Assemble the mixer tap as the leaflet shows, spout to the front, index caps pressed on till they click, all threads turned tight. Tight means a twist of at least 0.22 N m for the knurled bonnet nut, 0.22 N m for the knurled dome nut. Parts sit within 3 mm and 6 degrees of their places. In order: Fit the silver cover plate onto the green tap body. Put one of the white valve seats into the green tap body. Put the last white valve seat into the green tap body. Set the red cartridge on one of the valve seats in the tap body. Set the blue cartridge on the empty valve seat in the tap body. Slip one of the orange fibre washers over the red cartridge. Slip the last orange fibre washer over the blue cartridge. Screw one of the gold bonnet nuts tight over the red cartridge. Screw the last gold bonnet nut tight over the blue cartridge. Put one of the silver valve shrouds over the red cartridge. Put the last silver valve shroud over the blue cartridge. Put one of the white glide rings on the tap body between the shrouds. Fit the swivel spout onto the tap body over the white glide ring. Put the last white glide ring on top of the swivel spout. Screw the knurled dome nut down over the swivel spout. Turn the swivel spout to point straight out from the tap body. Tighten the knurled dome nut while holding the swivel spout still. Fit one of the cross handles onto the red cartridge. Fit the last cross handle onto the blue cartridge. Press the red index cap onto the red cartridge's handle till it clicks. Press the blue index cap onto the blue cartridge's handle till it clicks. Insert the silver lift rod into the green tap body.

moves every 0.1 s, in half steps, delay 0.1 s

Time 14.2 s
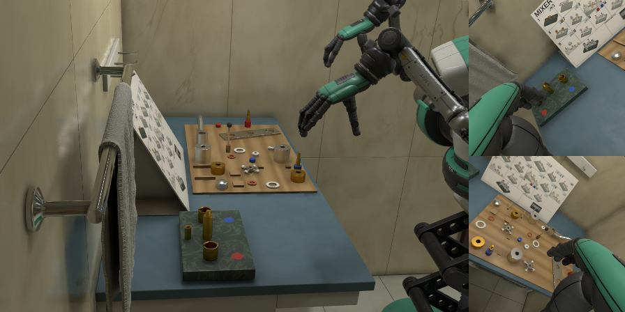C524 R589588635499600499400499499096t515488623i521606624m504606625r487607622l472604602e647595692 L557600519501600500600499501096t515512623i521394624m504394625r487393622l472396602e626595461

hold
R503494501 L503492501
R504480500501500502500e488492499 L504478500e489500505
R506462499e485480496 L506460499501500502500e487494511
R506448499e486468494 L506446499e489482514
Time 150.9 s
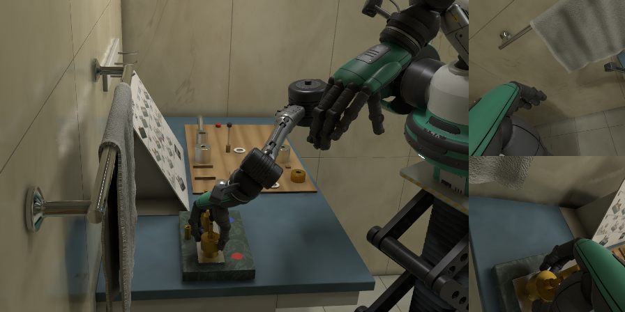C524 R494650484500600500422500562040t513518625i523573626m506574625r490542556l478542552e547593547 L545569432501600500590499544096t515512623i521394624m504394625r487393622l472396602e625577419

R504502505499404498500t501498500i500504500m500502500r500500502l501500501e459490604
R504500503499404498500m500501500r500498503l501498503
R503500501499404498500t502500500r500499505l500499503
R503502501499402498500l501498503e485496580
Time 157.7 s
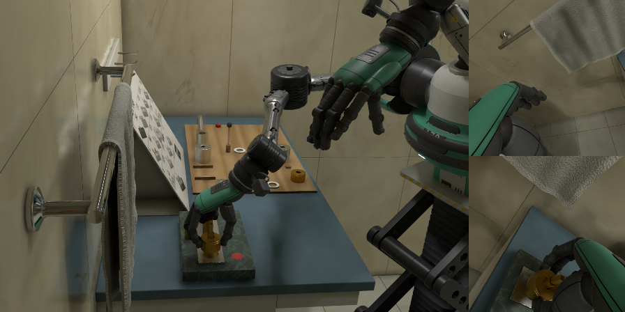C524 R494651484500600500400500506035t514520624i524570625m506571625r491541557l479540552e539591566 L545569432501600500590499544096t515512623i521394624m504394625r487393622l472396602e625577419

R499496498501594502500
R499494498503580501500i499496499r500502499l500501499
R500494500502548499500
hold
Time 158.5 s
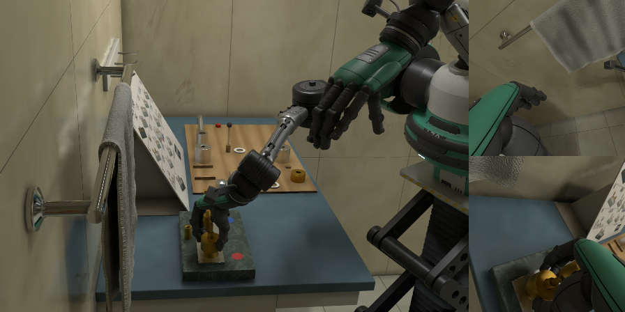C524 R494651484500600500430500571035t514521624i523570625m506571626r490543556l478542551e550593543 L545569432501600500590499544096t515512623i521394624m504394625r487393622l472396602e625577419

R500496500502498499500t500502500i500499500m500499500
R500496500500488500500t500499500i500501500m500501500
R500498500499474498500t500499500i500502500m500502500
R501500502501446497500t500499500i500502500m500502500e462490565
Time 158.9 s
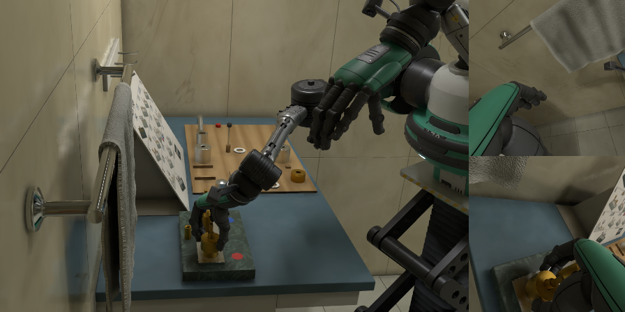C524 R494650484499600500426499567038t514519624i523571625m506572626r490543556l478542551e549592544 L545569432501600500590499544096t515512623i521394624m504394625r487393622l472396602e625577419

R504502503501420497500t499498500i500503500m500503500
R504502505501406497500t499497500i500503500m500503500
R504502503499402498500e466490601
R503500501499402498500t501499500i500502500m500502500r500498504l500498504
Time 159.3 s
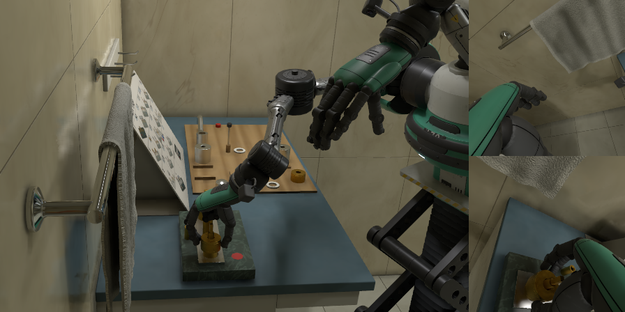C524 R494650484500600501401499516044t513516624i523575625m506576626r490543556l478542551e541591560 L545569432501600500590499544096t515512623i521394624m504394625r487393622l472396602e625577419

R503500501499402498500l500499503
R503502501499402498500t501501500r500498507l501498506e489498574
R501500502499404498500t501501500r500500504l501499503
R501498502499408498500i500501500r500500504l500500503
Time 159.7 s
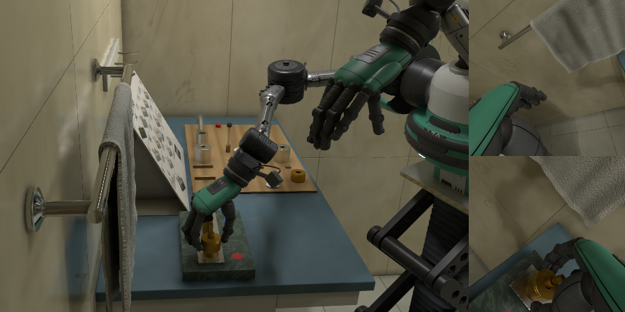C524 R494650484499600501414500449045t514516624i523576625m506577626r490541562l478540556e538589577 L545569432501600500590499544096t515512623i521394624m504394625r487393622l472396602e625577419

R500500500499412498500l500500502
R500500500499414498500r500500502
R498498501499416498500r500500502l500500501
R498498501497422499500t500505500i500496500m501494499r500499502l501499502
